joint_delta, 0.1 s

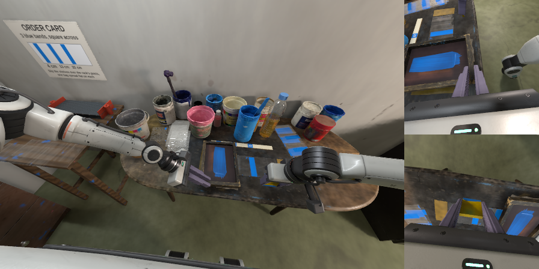R joints 86 59 -111 128 -122 69 -102, 394 -237 78, 25 -1 -97, 2 100 0, 51. L joints 91 36 -131 108 114 -12 134, 384 13 54, 2 -68 -73, -100 -2 0, 14. Torso joints 340. Base. Head 6 47. Camera 149 8 589, 68 7 -73, 10 -100 0

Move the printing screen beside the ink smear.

R467487488480461479513490 L491525512502503484478486 B500500500 E501500
